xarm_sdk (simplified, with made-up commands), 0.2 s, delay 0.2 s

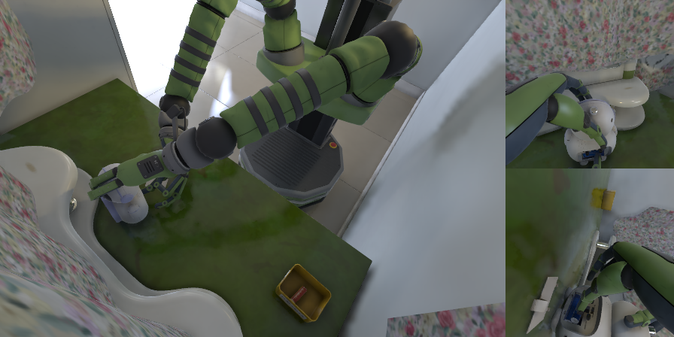R 856 -50 46, 91 0 -41, 0 100 0, 27, tips 15 11 146, 15 73 143, 6 34 80. L 883 -74 137, 17 -57 -80, -96 10 -27, 74, tips 19 -6 148, 24 -93 143, 7 -97 143. Camera 975 293 644, -50 -28 -82, -61 78 11
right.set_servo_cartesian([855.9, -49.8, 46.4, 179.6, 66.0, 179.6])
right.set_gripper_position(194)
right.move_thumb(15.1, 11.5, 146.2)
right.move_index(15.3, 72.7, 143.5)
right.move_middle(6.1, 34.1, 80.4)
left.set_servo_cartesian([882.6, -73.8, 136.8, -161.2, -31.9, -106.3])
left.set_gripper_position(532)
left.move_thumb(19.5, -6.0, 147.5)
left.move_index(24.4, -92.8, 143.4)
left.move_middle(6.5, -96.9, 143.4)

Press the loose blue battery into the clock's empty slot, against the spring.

right.set_servo_cartesian([867.3, -52.4, 46.1, 179.8, 65.9, 183.5])
right.set_gripper_position(215)
right.move_thumb(12.1, 6.4, 145.2)
right.move_index(15.3, 72.9, 143.5)
right.move_middle(6.5, 34.0, 80.4)
left.set_servo_cartesian([874.9, -76.5, 112.4, -163.8, -31.6, -105.6])
left.set_gripper_position(426)
left.move_thumb(17.7, -45.0, 147.2)
left.move_index(20.6, -54.5, 136.9)
left.move_middle(5.8, -73.5, 140.7)
